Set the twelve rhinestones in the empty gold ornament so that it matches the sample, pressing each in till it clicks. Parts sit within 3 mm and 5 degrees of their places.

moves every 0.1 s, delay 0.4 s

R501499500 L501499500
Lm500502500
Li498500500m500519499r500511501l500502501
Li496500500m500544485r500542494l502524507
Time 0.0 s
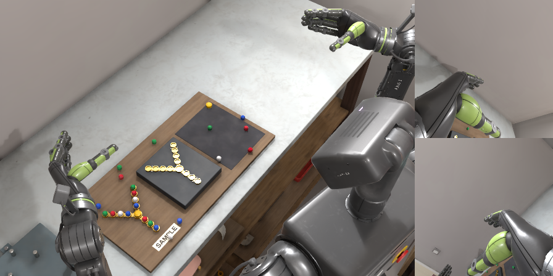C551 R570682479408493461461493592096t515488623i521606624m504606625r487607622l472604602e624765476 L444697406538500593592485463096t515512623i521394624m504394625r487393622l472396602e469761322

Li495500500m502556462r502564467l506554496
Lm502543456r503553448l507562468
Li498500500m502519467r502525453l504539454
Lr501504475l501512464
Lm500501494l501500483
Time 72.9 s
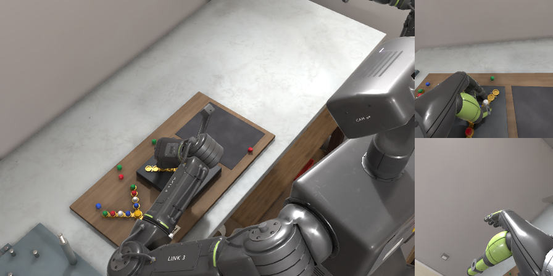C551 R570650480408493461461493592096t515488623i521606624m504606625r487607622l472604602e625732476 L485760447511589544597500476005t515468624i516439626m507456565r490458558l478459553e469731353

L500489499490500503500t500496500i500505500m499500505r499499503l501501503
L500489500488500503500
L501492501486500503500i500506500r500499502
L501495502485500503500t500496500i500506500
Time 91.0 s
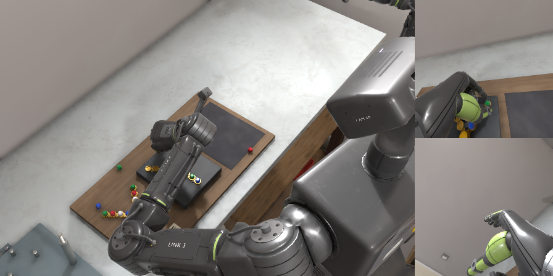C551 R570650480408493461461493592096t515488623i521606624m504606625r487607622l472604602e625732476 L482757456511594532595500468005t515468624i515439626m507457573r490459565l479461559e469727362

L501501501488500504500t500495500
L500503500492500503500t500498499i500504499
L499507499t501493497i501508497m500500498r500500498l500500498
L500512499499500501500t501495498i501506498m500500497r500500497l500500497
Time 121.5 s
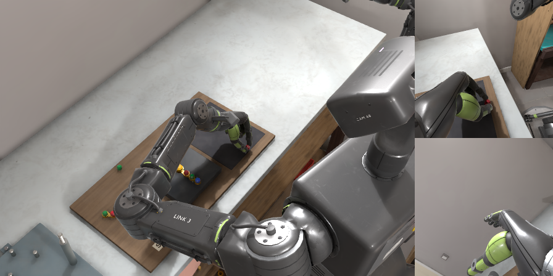C551 R570650480408493461461493592096t515488623i521606624m504606625r487607622l472604602e625732476 L530762455539589477449500414002t516466625i516442626m507456569r490459561l479460555e471717377

L454493483500481500500
L454495483500481500500
L454497482500481500500
L454498483500481500500
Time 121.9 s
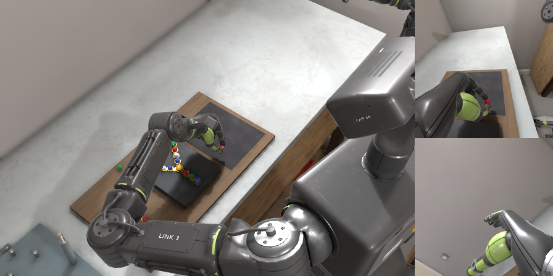C551 R570650480408493461461493592096t515488623i521606624m504606625r487607622l472604602e625732476 L511755449544589489476500403002t516466625i516442626m507456569r490459561l479460555e461712360

L455499483500482500500
L455501483499482500500e498490472
L458503484500482500500
L468505488500482500500
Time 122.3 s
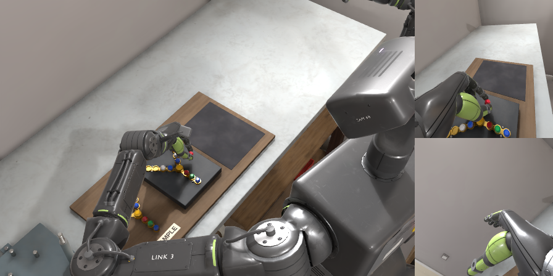C551 R570650480408493461461493592096t515488623i521606624m504606625r487607622l472604602e625732476 L490754442545589503505501400002t516466625i516442626m507456569r490459561l479460555e457709343

L479507491500483501500
L491505495500490501500
hold
L500499500
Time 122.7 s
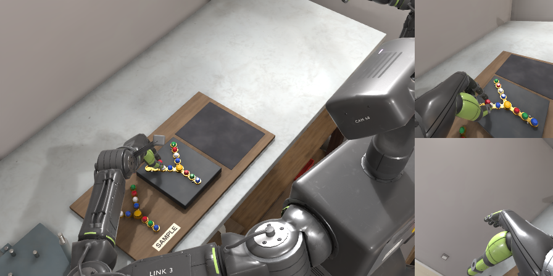C551 R570650480408493461461493592096t515488623i521606624m504606625r487607622l472604602e625732476 L471755436543589515533500405002t516466625i516442626m507456569r490459561l479460555e457705330

hold
L500499499500500499500
L500499499503500493500
L499500498506500488500
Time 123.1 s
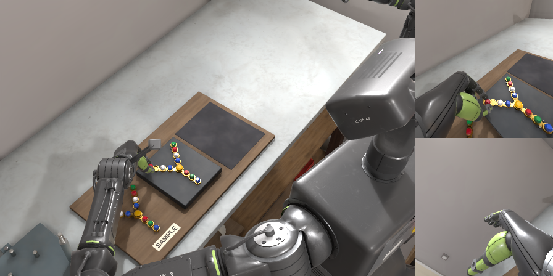C551 R570650480408493461461493592096t515488623i521606624m504606625r487607622l472604602e625732476 L468757434541589520544500410002t516466625i516442626m507456569r490459561l479460555e457705326

L497501498507500485500
L497501498507500486500
L498500499505500491500
hold
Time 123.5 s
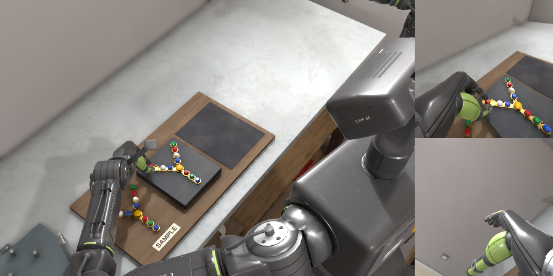C551 R570650480408493461461493592096t515488623i521606624m504606625r487607622l472604602e625732476 L468757434547585523544500410002t516466625i516442626m507456569r490459561l479460555e458706326

hold
hold
hold
L501499499
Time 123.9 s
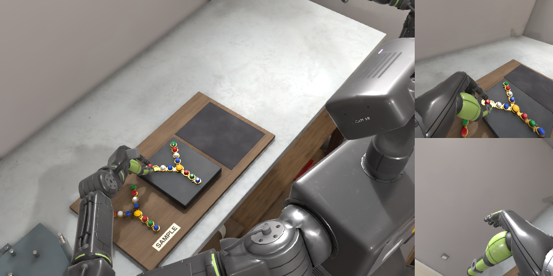C551 R570650480408493461461493592096t515488623i521606624m504606625r487607622l472604602e625732476 L467757434560574529544500410002t516466625i516442626m507456569r490459561l479460555e459709324

L502499499
hold
L501499500
hold
Lt501494498m500500499
L501499500
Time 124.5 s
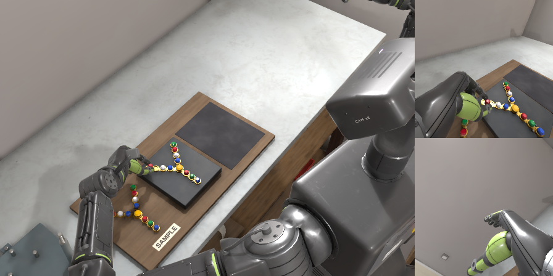C551 R570650480408493461461493592096t515488623i521606624m504606625r487607622l472604602e625732476 L467757434560574529544500410002t516466625i516442626m507456569r490459561l479460555e459709324

L505501502
L508503504
L507504504
L505505503
L503505501
